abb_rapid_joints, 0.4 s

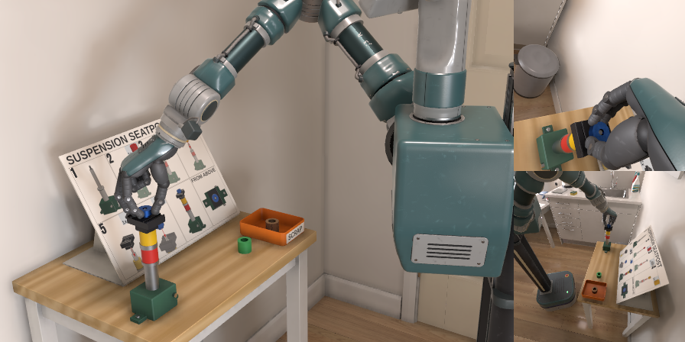R joints 141 27 -147 111 94 -26 54, 550 -62 979, 0 1 -100, 92 38 0, 17, tips 15 32 123, 24 59 124, 7 68 126, -10 43 56, -22 42 51. Torso joints 614. Base. Camera 137 979 1469, 18 -92 -36, -98 -18 -3
MoveAbsJ [140.8,27.1,-146.8,110.9,93.9,-26.1,53.7], vmax, fine, tool0;
g_MoveTo 16.5;
Set_thumb [15.3,31.9,123.4];
Set_index [23.8,58.7,123.8];
Set_middle [7.3,68.1,125.8];
Set_ring [-10.0,42.7,56.0];
Set_little [-21.8,41.7,50.8];
Set_torso [613.9];
Set_base [0.0,0.0,0.0];

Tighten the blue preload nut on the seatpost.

MoveAbsJ [135.4,22.3,-135.7,109.7,83.2,-58.4,100.6], vmax, fine, tool0;
g_MoveTo 2.3;
Set_thumb [11.3,42.9,119.4];
Set_index [22.3,56.8,123.1];
Set_middle [5.9,60.6,124.2];
Set_ring [-10.2,43.0,55.9];
Set_little [-21.1,40.9,51.3];
Set_torso [612.7];
Set_base [0.6,-0.3,0.0];
